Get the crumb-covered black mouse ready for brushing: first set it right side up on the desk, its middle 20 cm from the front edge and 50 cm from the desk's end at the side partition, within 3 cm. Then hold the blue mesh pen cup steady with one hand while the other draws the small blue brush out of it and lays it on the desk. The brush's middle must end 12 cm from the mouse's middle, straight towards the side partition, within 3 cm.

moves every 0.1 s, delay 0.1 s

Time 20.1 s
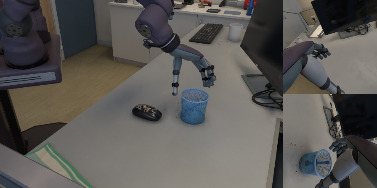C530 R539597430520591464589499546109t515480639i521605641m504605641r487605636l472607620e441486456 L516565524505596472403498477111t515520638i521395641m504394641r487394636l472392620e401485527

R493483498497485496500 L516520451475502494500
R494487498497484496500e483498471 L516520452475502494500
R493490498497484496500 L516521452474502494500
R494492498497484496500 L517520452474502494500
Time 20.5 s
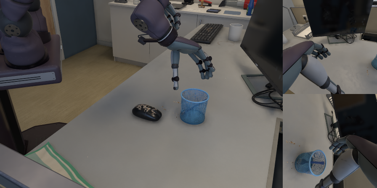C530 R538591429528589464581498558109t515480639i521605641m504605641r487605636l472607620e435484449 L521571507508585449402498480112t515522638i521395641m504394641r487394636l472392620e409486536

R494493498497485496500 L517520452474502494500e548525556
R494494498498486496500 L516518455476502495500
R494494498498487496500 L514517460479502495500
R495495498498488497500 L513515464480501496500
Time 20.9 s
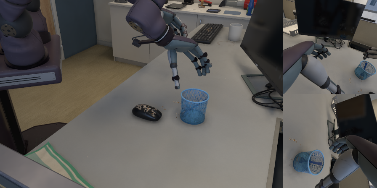C530 R537590428537587466571497570109t515480639i521605641m504605641r487605636l472607620e431484442 L527577491511569428401498483112t515521638i521395641m504394641r487394636l472392620e422492551

R495495498498489497500 L512514466482501496500
R496495499498490497500 L512512468483501496500
R496495499499490497500 L512511469483501496500e541587557
R495495498498489497500 L514517464484501496500e536595536
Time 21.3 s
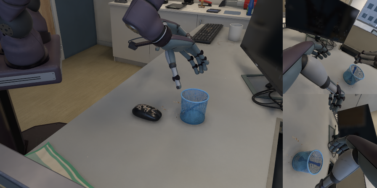C530 R536588428544585469562497579109t515480639i521605641m504605641r487605636l472607620e429484438 L530582479511554417401499486112t515521638i521395641m504394641r487394636l472392620e437508570

R495495497498488497500 L515525458485500496500e531598513
R495496497498488497500 L514535453488500497500e526592489
R495496497498488497500 L512541453e518578474
R495496499498490497500 L508539459
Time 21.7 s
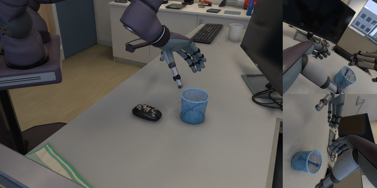C530 R535587427550583473552497585109t515480639i521605641m504605641r487605636l472607620e427485435 L534589466512541410401500487112t515521638i521395641m504394641r487394636l472392620e447535577

R496497499499492498500 L505534468
R497497500499495499500 L501522479499499500500
R498498500
L499505495
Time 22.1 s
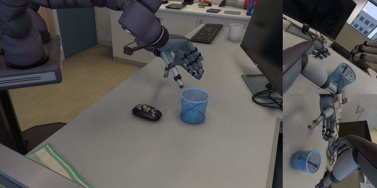C530 R535586427554581477544497590109t515480639i521605641m504605641r487605636l472607620e427485434 L537599455512538408401500487112t515521638i521395641m504394641r487394636l472392620e449550568

L499501499
hold
hold
hold
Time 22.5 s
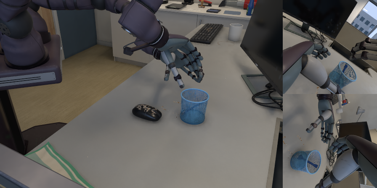C530 R534586427554581477543497590109t515480639i521605641m504605641r487605636l472607620e427485434 L537601453512537408401500487112t515521638i521395641m504394641r487394636l472392620e450552567

hold
L498498501
L497497501
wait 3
L499499501
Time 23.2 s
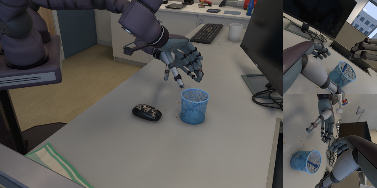C530 R534586427554581477543497590109t515480639i521605641m504605641r487605636l472607620e427485434 L536600453512537408401500487112t515521638i521395641m504394641r487394636l472392620e450552568

Rt500499500m500494499r500499500
Rt500498499i497502500m500469493r500483499l499493503
Rt500497499i495504500m501443472r502447483l498462504
Rt500496499i495504500m502442447r503434454l502429481
Rr504450443l506435447
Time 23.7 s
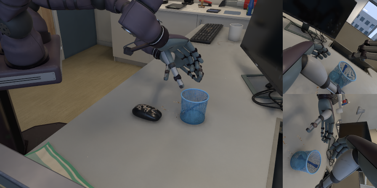C530 R534586427554581477543497590090t515478638i517608641m504557622r488565627l471580627e427485434 L537600453512537408401500487112t515521638i521395641m504394641r487394636l472392620e450552568

Rm502488471r502481455l504468441
Rm501498488
Rr500500491l502503488
Rr500500497l501501496
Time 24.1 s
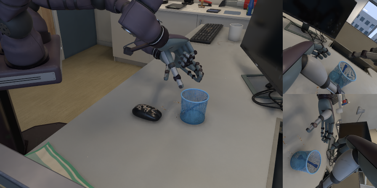C530 R534586427554581477543497590082t515475637i515609641m507535581r491532573l477531565e427485434 L537600453512537408401500487112t515521638i521395641m504394641r487394636l472392620e450552568

hold
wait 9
R501501499t501508502i500495500 L501504493t500495501i500504500m500505500r500505500l500504501
R503503498t501518502i500488500 L505510485
R506505497500501500500t500517502i500488500 L509518472i500499500m500501500
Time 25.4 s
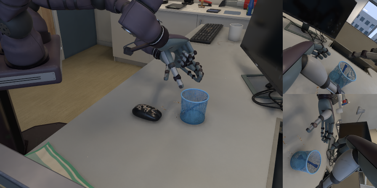C530 R535586427554581477543497590080t515477638i515608641m507535580r491532570l478531563e427485434 L537600453513537408401500486110t515520639i521396641m504395640r487395636l472393620e450552567

R507506497500502500500t500514500i500488500 L513523462t500492502i500503500m500501500
R507505497t500513500i500488500 L512524457t499500500i500502500m500501500
R507505497500502499500t500512500i500488500 L510521457t500501500
R507505497500502499500t500510500i500488500 L507515461
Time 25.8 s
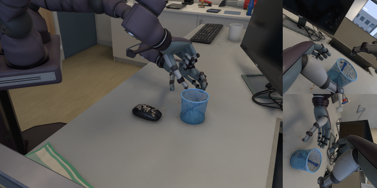C530 R537588426554581476544497590050t516498640i515591641m507535580r491532570l478531563e429487433 L540607444512538408401499487099t515513641i521400641m504399640r488399636l472396621e448554551

R507505498500502499500t500509500i500488500 L505511467
R507505498500502500500t500507500i500488500 L504507474
R506505498500502500500i500488500 L501503478
R504503498t500503500i500488500 L499499485
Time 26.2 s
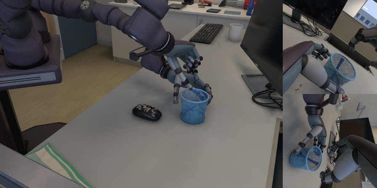C530 R539590425554581475546497589030t515511640i515576641m507535580r491532570l478531563e431489433 L543613433512538408401499487102t515516640i521400641m504399641r488399636l472396621e441559528

R502501499t500503500i500488500 L497497490
Rt500505500i500493500
Rt500506500i500494500
Rt500510500
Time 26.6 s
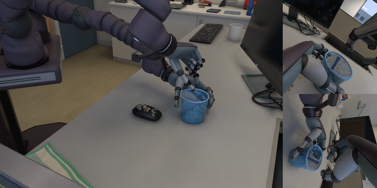C530 R541591424553581475547497588018t515515640i515561641m507535580r491532570l478531563e433490432 L543613429512537408401500487102t515516640i521400641m504399641r488399636l472396621e437564520

Rt500503499i500494498r500500499
Rt501516496i502481492m500500497r500501497l500501498
Rt500503500i500496499m500499500r501500500l500501500 Lt500495500i500505500m500506500r500506500l500506500
Rt500515497i501489496m500500498r500500498l500501498 Lt500489500i500511500m500512500r500512500l500512500
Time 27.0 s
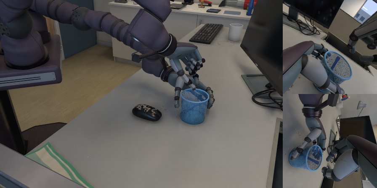C530 R541591424553581475547497588004t516524639i516552638m507535579r491532569l478532562e433490432 L543613429512537408401500487102t515516640i521400641m504399641r488399636l472396621e436564520

Rt499496502i498511504m500500502r500499502l500500501 Lt500489500i500511500m500512500r500512500l500511500
Rr500500501 Lt500490500i500511500m500511500r500511500l500510500
Lt500499501i500501500m500501500r500503500l500503500
Lt500492502i500504500m500502500r500501500
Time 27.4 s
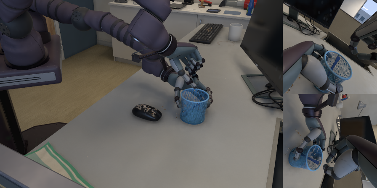C530 R541591424553581475547497588001t515529639i515554639m507535579r491532570l478532562e433490432 L543613429512538408401500487083t515508640i521409641m504409641r487411636l472409621e436564520

Lt500483502i500506500m500503499r500501500
Lt500480501i500507499
Li500509499m500505499l500501500
Lm500506499
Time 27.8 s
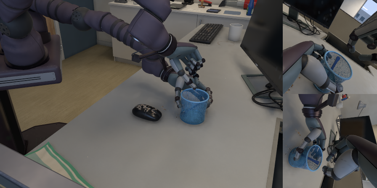C530 R541591424553581475547497588005t515526640i515557640m507535580r492532570l478532562e433490432 L543613429512538408401500487083t516507641i521410641m504409641r487411636l472410621e436564520

Lt499483501
hold
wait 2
R501508504
R503518507500499500500
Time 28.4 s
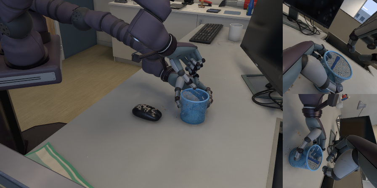C530 R541591424553581475547497588005t515526640i515557640m507535580r492532570l478532562e433490432 L543613429512538408401500487082t516506640i521410640m504409640r487410636l472411621e436564520

R505528510
R506533510
R507530507500499500500
R508525504
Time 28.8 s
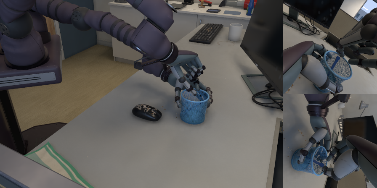C530 R542600426553581475546497589005t515526640i515557640m507535580r492532570l478532562e436493431 L543613429512538408401500487082t515506640i521410640m504409640r487410636l472411621e436564520

R509519500
R509516497
R508514497
R508513497
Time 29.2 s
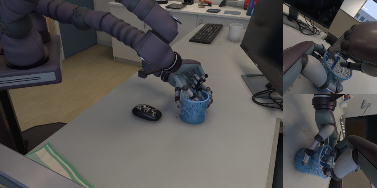C530 R545606426553581475545497589005t515526640i515557640m507535580r492532570l478532562e441499429 L543613429512538408401500487082t515506640i521410640m504409640r487410636l472411621e436564520

hold
R503504499
hold
Ri500501501
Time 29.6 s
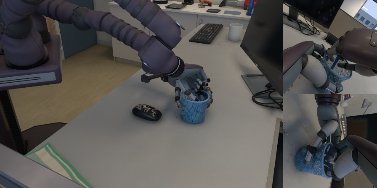C530 R547609426553581476545497589004t515527639i515557640m507535580r492532570l478532562e443502428 L543613429512538408401500487082t515506640i521409640m504409640r487410636l472411621e436564520

Ri500502501
Rt500499500
Rt500504500i500495500
Lt498483501i499510500r501503500
Rt500504500i500494500
Rt499500500i500498499
Rt500504499i501495498m500500499r500500499
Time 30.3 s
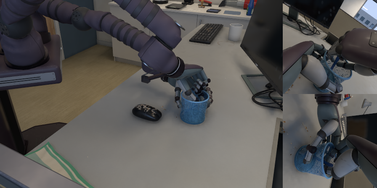C530 R547609425553581476545497589000t515529640i515554641m507535580r492532570l478532562e443502428 L543613429512538408401500487082t515506640i521410641m504409640r488410636l472411621e436564520

Rt500508498i501491496m500500496r500500496l500500497
Rt501511497i501490496
Rm500500496r500500496l500500497
Rt501511497m500500496r500501496l500500497
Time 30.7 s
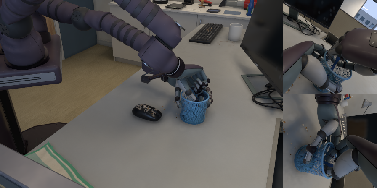C530 R547609425553581476545497589000t515530639i515552640m507535576r492532567l478532560e443502428 L543613429512538408401500487082t515507640i521410641m504409640r488410636l472411621e436564520

Ri502490496m500500496
Rm500500496r500501497l500501497
Rm500500496r500501497l500501497
hold
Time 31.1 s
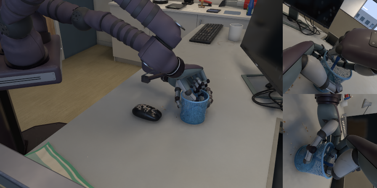C530 R547609425553581476545497589000t515530639i515552640m507535572r492533563l478532557e443502428 L543613429512538408401500487082t515507640i521410641m504409640r488410636l472411621e436564520

R498499501500500499500m500501496r499501497l499501497
R497497501499500498500
R496494502498500497500
R495490502497500495500m500501499r500502499l500502499
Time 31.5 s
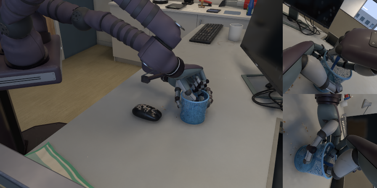C530 R547609426554581476545497589000t515530639i516552640m507536567r491535559l477534553e443502428 L543613429512538408401500487082t515507640i521410641m504409640r488410636l472411621e436564520

R495487502497500495500
R497479502498500495500
R498471500 Lt500483501m500506500
R501461500
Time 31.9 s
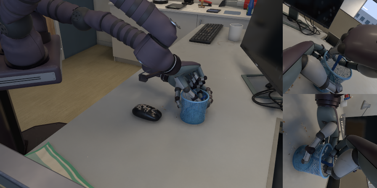C530 R546606426557577473545497589000t515530639i516552640m507537566r491536558l477536552e440500426 L543613429512538408401500487082t515507640i521410641m504409640r488410636l472411621e436564520

R501456500
R501451500
R500449500
R500453500
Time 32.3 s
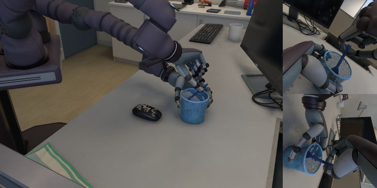C530 R547594426559576473545497589000t515530639i516552640m507537566r491537558l477536552e436494430 L543613429512538408401500487082t515507640i521410641m504409641r488411636l472411621e436564520

R499462500
R499475500
hold
hold
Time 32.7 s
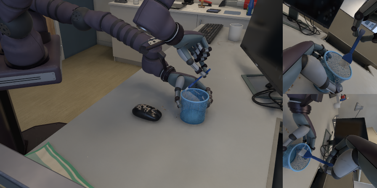C530 R547582426559576473545497589000t515530639i516552640m507537566r491537558l477536552e432488434 L543613429512538408401500487083t515507640i521410641m504409641r488411636l472411621e436564520

R499497501
hold
hold
R491500496501499503500
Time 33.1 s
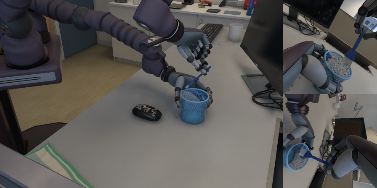C530 R547581425559576473545497589000t515530639i516552640m507537566r491537558l477536552e432488434 L543613429512538408401500487082t515507640i521410641m504409641r488411636l472411621e436564520

R481502490503499507500t502510497
R467504480506498512500
R456506473508497517500
R448507467509496521500
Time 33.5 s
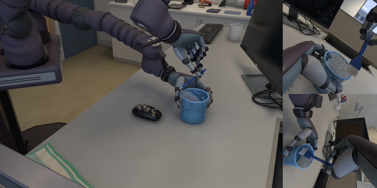C530 R541582422553581477544497590000t516531639i516552640m507537566r491537558l477536552e430487434 L543613429512538408401500487082t515507640i521410641m504409641r488411636l472411621e436564520

R444510464510495523500
R444514464510495524500
R447518466511495524500
R451524468511496524500
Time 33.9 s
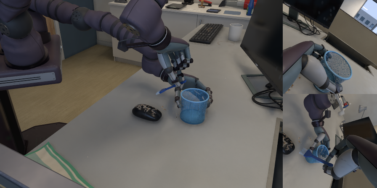C530 R524586413534593488540497591000t516531639i516552640m507537566r491537558l477536552e429488432 L543613429512538408401500487082t515507640i521410641m504409641r488411636l472411621e436564520

R456528471511496524500
R460534474511496525500
R464539476511495525500e533543482
R467543478511495524500e535550482
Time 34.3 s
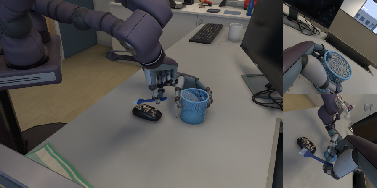C530 R510595404510599500537496593000t516531639i516552640m507537566r491537558l477536552e434495427 L543613429512538408401500487083t515507640i521410641m504409641r488411636l472411621e436564520

R470545480510495523500e535556481
R475547484509496520500 Lt501483501i500509500r499502500
R480549487507497517500
R487547492
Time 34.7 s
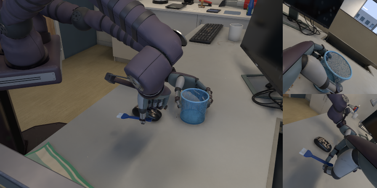C530 R500609399487598511534494594000t516531639i516552640m507537566r491537558l477536552e444510421 L543613429513538408401500486083t515507640i521410641m504409641r487411636l472411621e436564520

R492543496502499506500
R496534499
R498524500
R499514500
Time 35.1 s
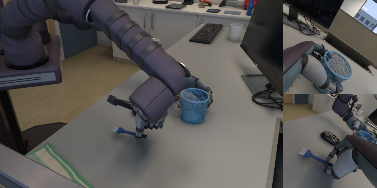C530 R498622397479597514533493594000t516531639i516552640m507537566r491537558l477536552e449522417 L543613429513538408401500486083t516507640i521410641m504409641r487411636l472411621e437564520

hold
hold
hold
Rt500507498i501493497 Lt500488501i500507500m500505500
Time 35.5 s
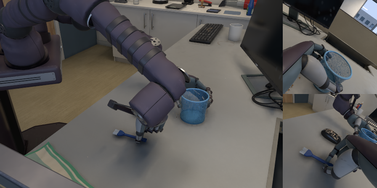C530 R498624397479597514533494594000t517531639i516553640m507537566r491537558l477536552e450524417 L543613429512538408401500487083t516507640i521410641m504409641r487411636l472411621e436564520

Rt500502499i500497499 Lt500496501i500502500m500502500r500501500
Rt500499500i500501500 Lt500501500i500499500m500499500r500499500l500499500
Rt500496500i500503500 Lt500503500i500497500m500497500r500496500l500496500
Rt500494501i501504500 Lt500504500i500495500m500494500r500494500l500494500
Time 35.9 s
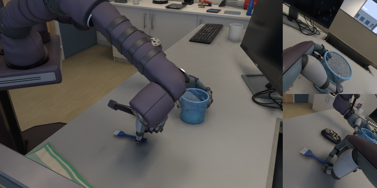C530 R498624397479597514533494594000t517531638i515555641m507537566r491537558l477536552e450524417 L543613429512538408401500487085t515509640i521409641m504408641r487410636l472411621e436564520

Ri500503500 Lt500509500i500490500m500490500r500488500l500486500
Ri500502500 Lt500507500i500492500m500493500l500488500
Rt499494501 Lr501494500
Rt499493501
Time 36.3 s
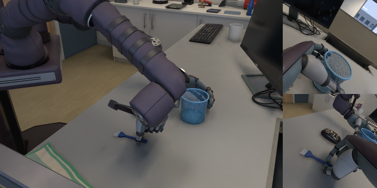C530 R498624397479597514533494594003t517529638i516558641m507537566r491537558l477536552e450524417 L543613429512537408401500487104t515517640i521399641m504399641r487398636l472396621e436564520

Rt499492501
hold
Rt499493502
Rt499493502
hold
Rt498493501
Rt498493501
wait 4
Rt498494501
L497498501
hold
